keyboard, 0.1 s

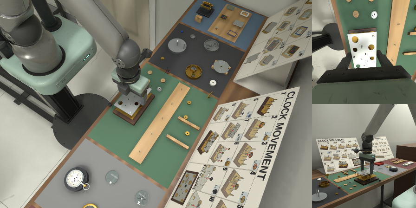R -73 665 372, 0 100 0, 85 0 -53, 78. Base. Camera 1586, 1 89 46, 100 -1 0

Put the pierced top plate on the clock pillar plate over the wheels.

> z13
